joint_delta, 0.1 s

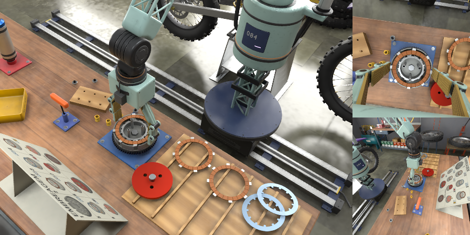R joints 3 55 84 0 41 -2, 931 -46 71, 0 0 -100, 1 100 0, 145. Torso joints 167. Base. Camera 1454 472 960, -55 -37 -75, -61 79 6

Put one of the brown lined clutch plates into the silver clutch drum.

R500508501500491498499 B500500500
